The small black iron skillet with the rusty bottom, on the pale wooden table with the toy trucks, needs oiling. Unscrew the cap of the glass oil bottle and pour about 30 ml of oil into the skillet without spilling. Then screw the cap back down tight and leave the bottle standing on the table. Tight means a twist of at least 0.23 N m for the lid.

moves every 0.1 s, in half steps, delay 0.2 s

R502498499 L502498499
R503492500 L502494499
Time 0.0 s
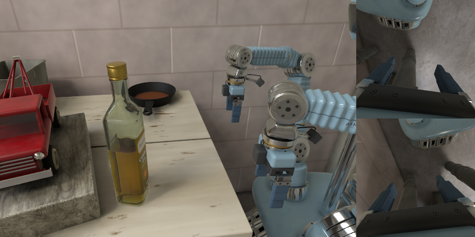C527 R553608460500600500500500400094e625567491 L553607359500600500500500400094e628564337

R501482502e500484500 L503482500e500484500
R500466500e500468500 L501466502e500468500
R500452500e500456500 L501452502e500456500
R502442499e499456498 L502442499e497456500
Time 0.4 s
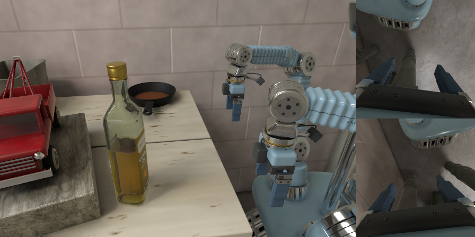C527 R553606461500600500500500400094e625566491 L553605359500600500500500400094e628564337

R503446500e500456500 L502446499e499456498
R502450499e500456500 L500450500e500456500
R502454499e500456500 L501454502e500456500
R502454499e500456500 L503454500e500456500
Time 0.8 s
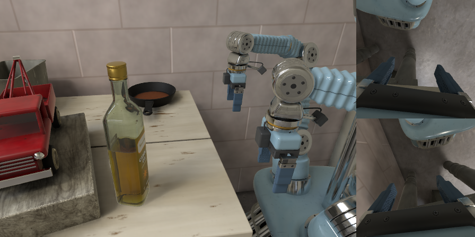C527 R553596460500600500500500400094e624557491 L553596359500600500500500400094e628555337

R501454502e500456500 L503454500e502456499
R501454502e500456500 L502454499e500456500
R503454500e500456500 L502454499e500456500
R502456499e501456502 L502454499e500456500
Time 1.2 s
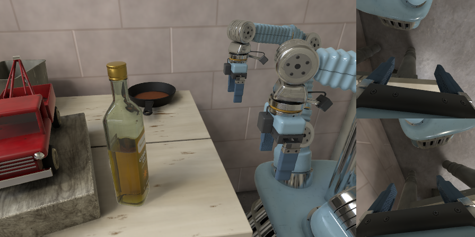C527 R553586461500600500500500400094e624548491 L553585359500600500500500400094e628546337

R502460499e501456502 L503460500e503456500
R502474499e503464500 L503474500e504462502
R503488500
L500496500
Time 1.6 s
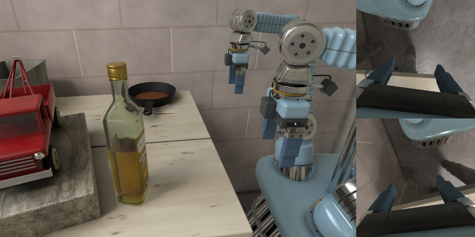C527 R553578460500600500500500400094e624539491 L553577359500600500500500400094e628537337

hold
hold
hold
R490494487496496505500 L499494506504506502460
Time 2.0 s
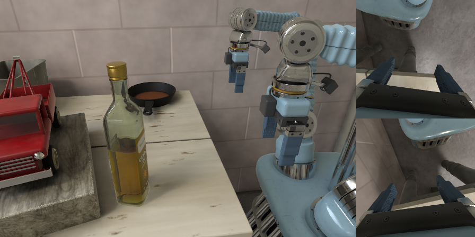C527 R553578461500600500500500400094e625537491 L553577359500600500500500400094e628534337

R476492473493490511500 L495490514508514504500
R462490458487484515500 L493486521511520504500
R453490450485478519500 L491484525512524506500
R447488442482476522500 L488478527515528506500
R444488437481476525500 L488474530516530508500
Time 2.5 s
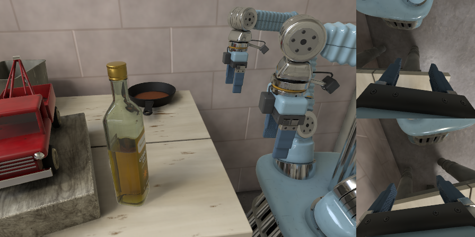C527 R549577456494600495507495400094e623537491 L552576361499600504492504400059e628535337

R442486436480476526500 L486472531517530509500
R444486437480476526500 L489472531516530511500
R445486436478474524500 L489470531517530512500
R445486436478474524500 L489468531517532512500
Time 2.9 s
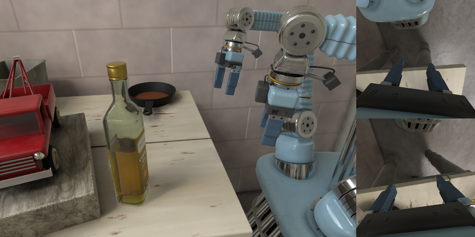C527 R537575444481596481525486404094e619536489 L549572367496599516472514405054e626535336

R444484437480474526500 L486466531517532512500
R444484437480476526500 L486466531515530513500
R445484436480476526500 L486464531515528516500
R448484437480476526500 L489462531515528516500
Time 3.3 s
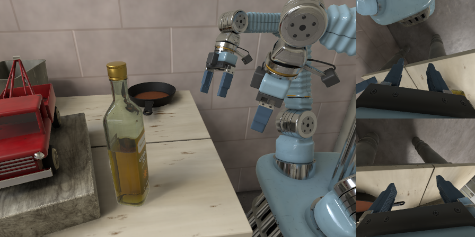C527 R526573431471588463544478413094e614535487 L547566374493596528450521416054e623535335

R446484438481474525500 L489462531515530516500
R446484438480474523500 L486462531515530516500
R445482436478476524500 L487460533515528519500
R447482435480476526500 L487460533515526519500
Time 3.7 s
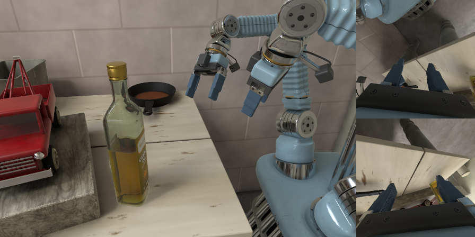C527 R515571418465577447562477425094e607535485 L544559380490591540432523430054e621535334

R448482437480476526500 L489460531515526519500
R448484437478474524500 L488460530515528519500
R450484435478474524500 L489458531514526522500
R450482435480476526500 L489456531514526522500
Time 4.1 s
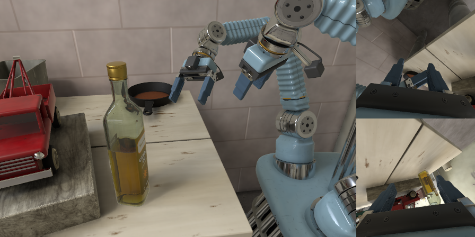C527 R504568405464563431578479440094e597536481 L541551386487585551417519447054e617535334

R448482434480476526500 L489454531514524522500
R450482433478476524500 L488456530513524523500
R449484428478476524500 L488456530514524525500
R449484425480476523500 L488456530514524525500
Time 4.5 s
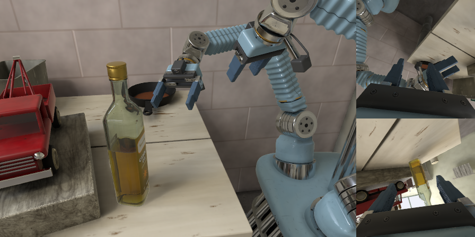C527 R493565392468546417590487458094e583540477 L538543392486578561407510465054e613535334

R453488420482478522500 L491460527512520521500
R459490418485482517500 L493464523510516520500
R473494427490490510500 L495468519509514515500
R486500443 L494474515507512512500
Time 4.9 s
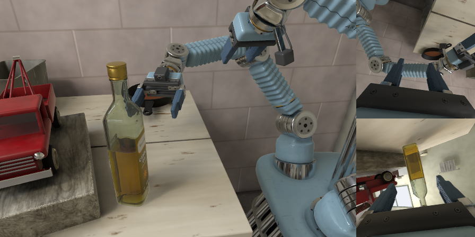C527 R483563377477531408597496475094e566550471 L535535398484570570402497481054e609535334

R495500468 L499484511503506508500
hold
L504496502501500502500
hold
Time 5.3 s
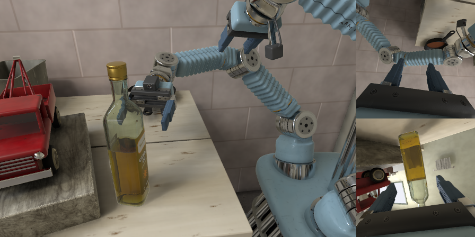C527 R479563365480526406598500479094e558556463 L534530401484565575401489488054e607536334

L500498500
hold
hold
hold
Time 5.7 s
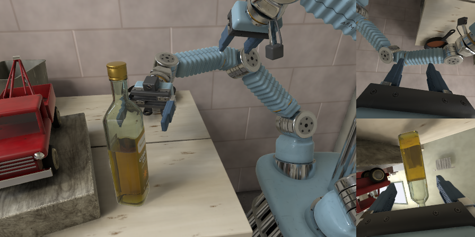C527 R479563365480526406598500479094e558556463 L534530401484564575401489488054e607536334

R504492502 L504494502
hold
hold
hold
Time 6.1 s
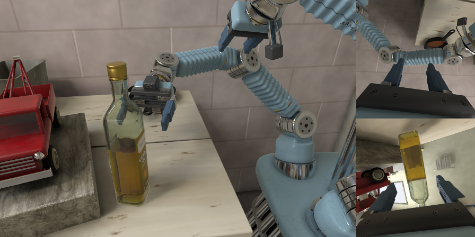C527 R479562365480526406598500479094e558555463 L534530401484564575401489488054e607536334

R498500484 L502498503496516518500
R492502463 L504498502491534540500
R488504439 L503498500486554564500
R484504424 L502496499483566579500
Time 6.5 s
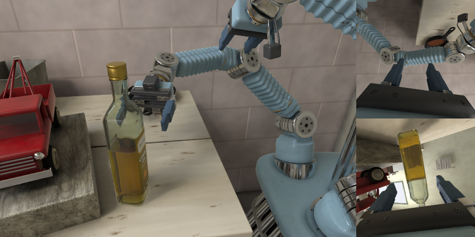C527 R478563363480526406598500479094e558556462 L534530402484564575402481495054e607536334

R484504418 L501496502482572585500
R484504424 L501496502482572585500
R487504441 L501498502484560571500
R494502459 L503498500488544553500
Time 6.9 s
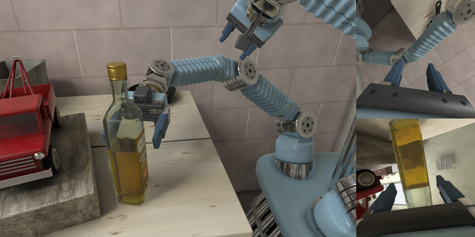C527 R475564350480526406598500479094e553562449 L534530402484564575427441534054e607536334

R498498481 L501498502492524529500
R501496494
hold
L504498502500500500500
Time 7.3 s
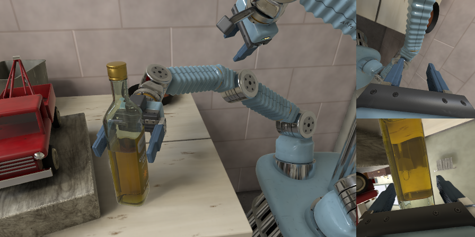C527 R473565340480526406598500479094e551569438 L534530401484564575469425558054e607536334

hold
hold
R501496502500500500460 L501496502
R501496502501500502460
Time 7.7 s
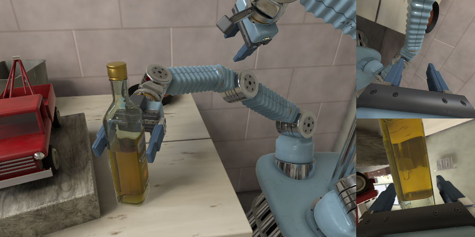C527 R473565340480526406598500479094e551569438 L534530401484564575469425558054e607536334

R503496500501500502460
R504496502500500500460
R502496503500500500490
R502496503500500500490
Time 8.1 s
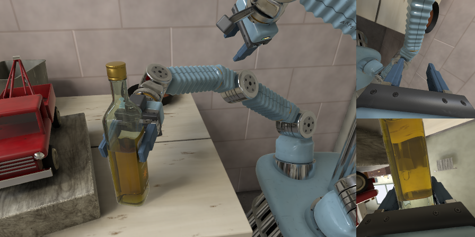C527 R473565340480526406598500479066e551569438 L534530401484564575469425558054e607536334

R501496502500500500490
hold
hold
hold
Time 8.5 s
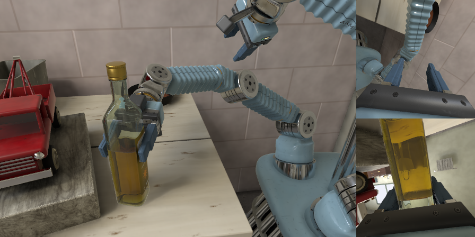C527 R473565340480526406598500479066e551569438 L534530401484564575469425558054e607536334

hold
hold
R503480508 L502498503494524528500
R507462515501502502500 L502498503487548555500
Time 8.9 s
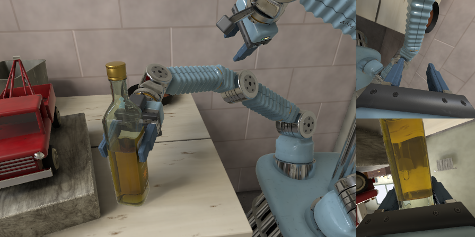C527 R473565340480526406598500479066e551569438 L534530401484564575469425558054e607536334

R514440537506508505500 L502498503487558568500
R521434562513514510500 L504496502488552563500
R524440590517520515500 L504496502492532539500
R527454606521522517500 L502496503495514516500
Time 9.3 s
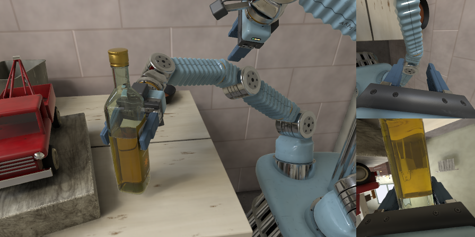C527 R474558345476529407597503476066e553566439 L534530401484564575515426566054e607536334

R529466615524524517500e588416574
R531472615525524516500e592430563
R533480617525524516500e591442558
R529486619525524516500
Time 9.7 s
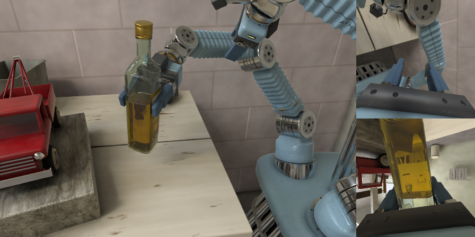C527 R478551363460537416592516464066e568548454 L534530402484564575531431566054e607536334

R529494619524524517500
R531498618524524517500
R532506619526526518500
R533510617526526518500
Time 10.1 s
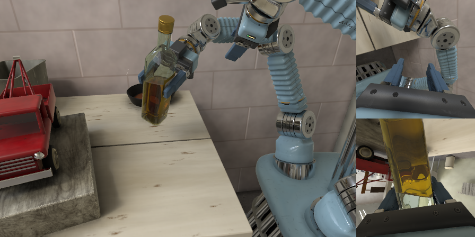C527 R485550389440545433580536452066e586538467 L534530402484564575531431566054e606536334

R535518613525524516500
R537524613525524516500 L499498498
R540530610525524516500 L486500495
R546532601525524516500 L471504492
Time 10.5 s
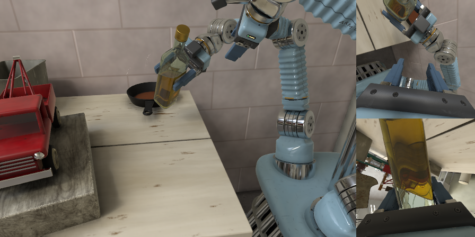C527 R492553413425547453566553447066e603534478 L534530402484564575531431566054e606536334

R556534578522522516500 L455510492
R567530550518518514500 L449516497
R560524519513512510500 L457518503
R547516502509508505500 L472516509
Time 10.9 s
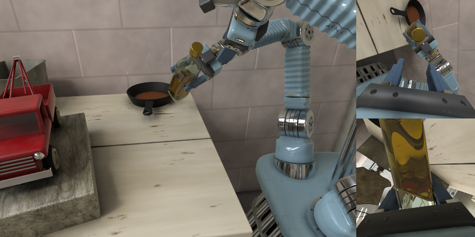C527 R502561431414543473551568447066e616537492 L527532400484565575531431566054e602537334

R525506493 L488508507
hold
hold
L503498500
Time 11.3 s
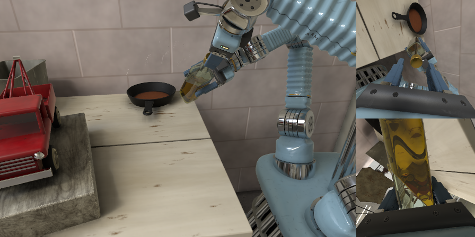C527 R509565433412542479546572448066e623539496 L522535402484564575531431566054e596538335

hold
hold
hold
R503494498 L503496498
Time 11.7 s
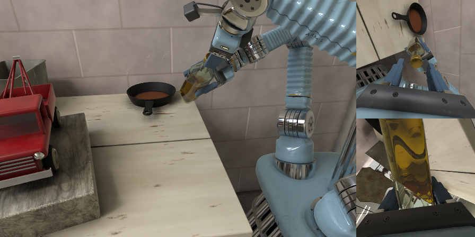C527 R509565432412542479546572448066e622539496 L522535402484564575531431566054e596538335

hold
hold
hold
L501502504
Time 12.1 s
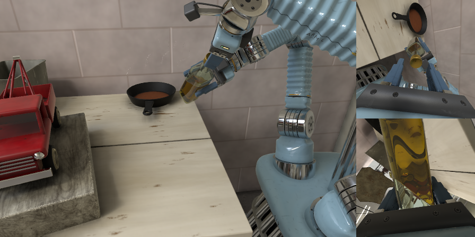C527 R509565432412542479546572448066e622539496 L522535401484564575531431566054e596538335

L499508511
L498512520
L497514522
L497518525
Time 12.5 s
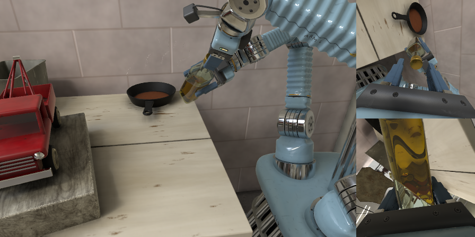C527 R509565432412542479546572448066e622539496 L521536403484564575531431566054e596538335

L496518524
L498514520
L500508513
L502502506
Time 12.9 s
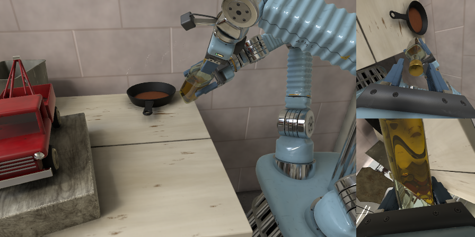C527 R509565432412542479546572448066e622539496 L520540408484564575531431566054e596538335

L501498502
hold
R503494500503500500500
hold
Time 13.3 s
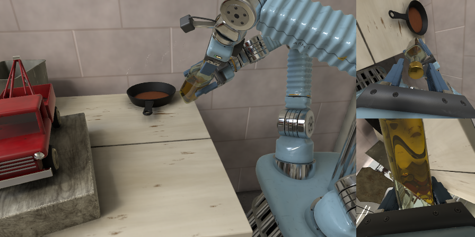C527 R509565432412542479546572448066e622539496 L520541409484564575531431566054e595538336

hold
hold
L503498500500500500460
L503498500500500500460
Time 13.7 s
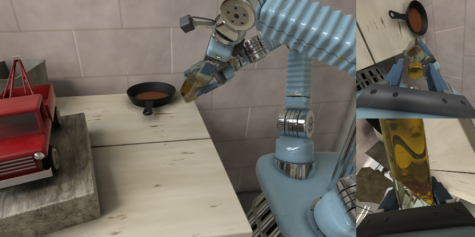C527 R509565432412542480546572448066e622539496 L520541409484564575531431566054e595538336

L503496500500500500460
L502496499500500500464
hold
hold
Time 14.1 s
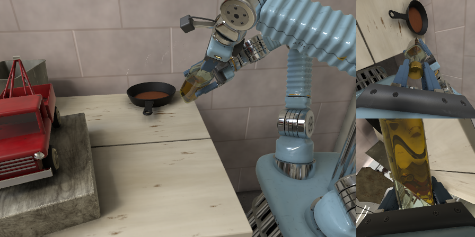C527 R509565432412542480546572448066e622539496 L520541409484565575531431566032e595538336

hold
hold
L502496499503486485500
L502496499507470467500
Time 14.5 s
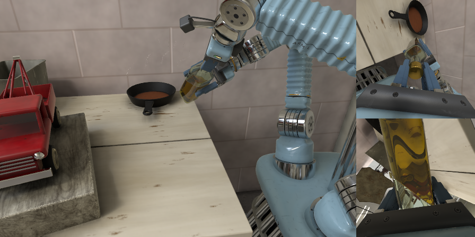C527 R509565432412542480546572448066e622539496 L520541409484565575531431566032e595538336

L502496499513450445500
L503496498516436426500
L504496499519428417500
L503496500519424414500
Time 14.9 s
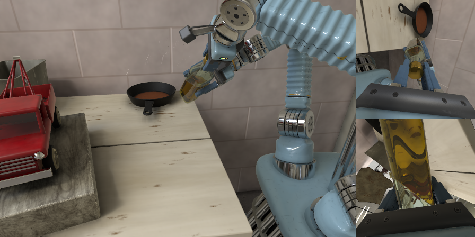C527 R509565432412543479547572448066e622539496 L520541409484565575494424565032e595538336

L503494500519426414500
L502494499519426414500
L502494499519426414500
L502496499519426414500
